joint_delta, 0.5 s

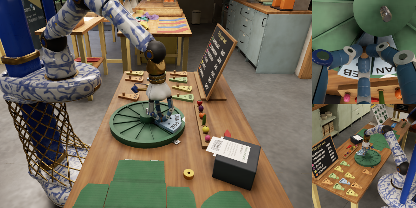R joints 20 49 5 77 -5 49 -76, 621 -166 52, 9 -2 -100, 47 88 2, 7, tips 0 -11 146, 10 6 146, -10 6 146. Torso joints 504. Base. Camera 824 -860 527, -26 83 -50, 95 30 0

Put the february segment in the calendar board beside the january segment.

R501508501491503518502493t500513493i482490488m518489488 B500500500
